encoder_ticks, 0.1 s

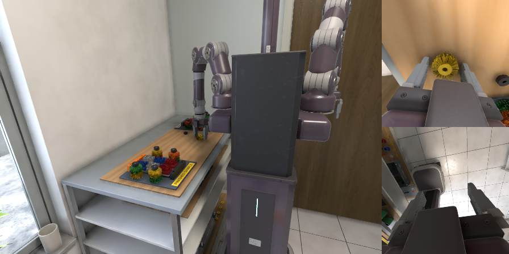R joints 20 14 14 134 0 18 -20, 306 -277 191, 0 0 -100, 0 -100 0, 94. L joints 46 25 55 97 -1 4 115, 254 390 29, -1 -1 -100, 34 94 -1, 70. Torso joints 779. Base. Camera -877 -32 494, 87 38 -31, 38 -92 -5
2274,2208,2202,3572,2049,2258,1822,94,2572,2330,2672,3151,2039,2093,3356,70,779,0,0,2048

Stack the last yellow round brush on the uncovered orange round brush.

2274,2208,2202,3572,2049,2258,1822,94,2574,2327,2675,3151,2060,2090,3334,70,779,0,0,2048
